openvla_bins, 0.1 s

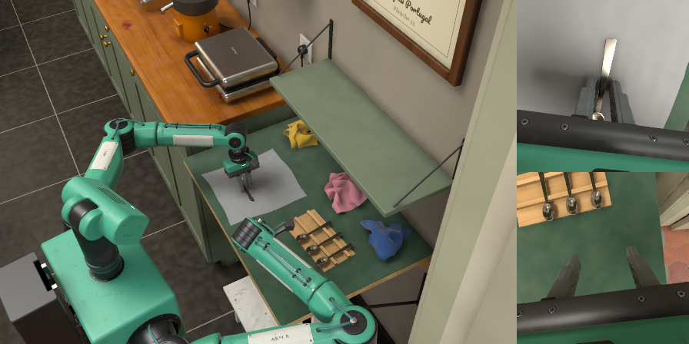R 77 246 1660, 48 40 78, 49 61 -62, 60. L -44 52 2010, 14 81 57, -90 34 -27, 19. Base. Camera 1504, -5 -69 -72

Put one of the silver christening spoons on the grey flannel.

128 128 128 128 128 128 139 128 128 128 128 128 128 51 128 128 128
